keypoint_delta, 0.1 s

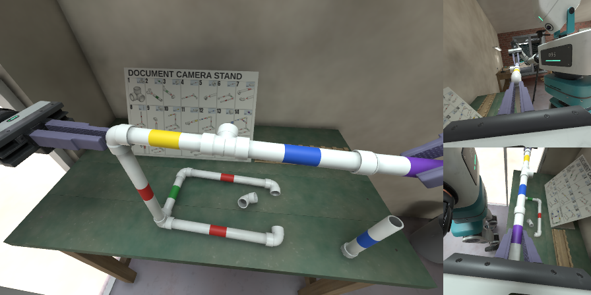R 269 180 150, -60 79 9, 15 0 99, 26. L -205 196 225, 99 0 -15, -15 0 -99, 12. Base. Head -10 44. Camera 538, 0 69 72, 100 0 0

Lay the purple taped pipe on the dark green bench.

R492500502502498525494498475 L508500499500500498500500498 B500500500
